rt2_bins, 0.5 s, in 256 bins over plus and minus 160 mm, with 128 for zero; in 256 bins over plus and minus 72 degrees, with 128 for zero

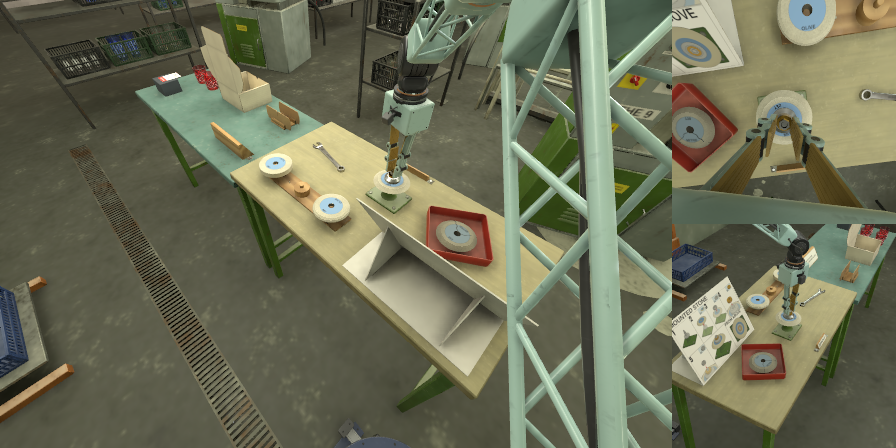R 685 646 141, 0 0 -100, 28 96 0, 28. Camera 34 265 725, 45 45 -77, 71 -70 0

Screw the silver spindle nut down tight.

0 128 128 128 128 128 208 214
